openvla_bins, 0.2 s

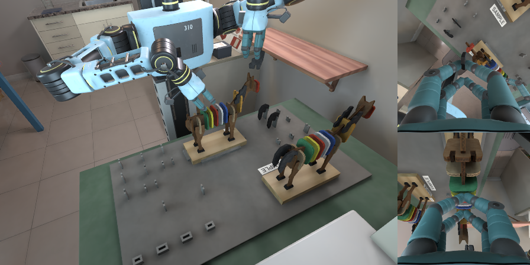R 30 -94 676, 54 45 71, -41 -60 69, 0, tips 18 -3 129, 19 6 129, -19 4 130, -19 -5 129. L 173 -254 662, 9 69 71, -38 69 -62, 0, tips 19 7 130, 19 -8 131, -19 -4 130, -19 5 130. Base. Camera 1419, -7 -73 -68

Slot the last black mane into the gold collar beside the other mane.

128 128 128 128 128 128 0 128 128 128 128 128 128 128 128 128 128 128 128 119 127 119 126 107 108 0 128 129 128 128 128 127 128 128 128 128 128 128 128 128 128
